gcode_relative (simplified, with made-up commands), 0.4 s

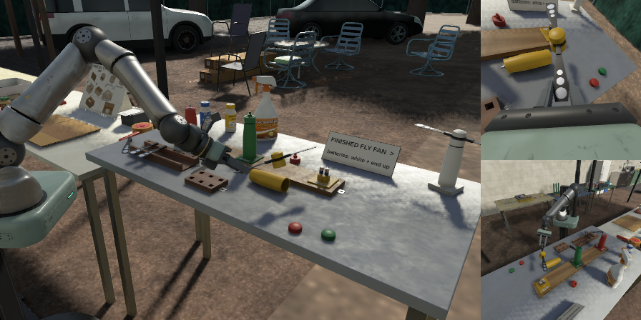R 697 16 114, 81 10 -58, 37 -86 36, 28. Base. Camera 684 -920 566, 1 91 -41, 100 -1 0

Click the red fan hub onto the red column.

G91 G1 X-9.9 Y-7.8 Z-27.9 A9.1 B4.2 C-8.6 S18.7
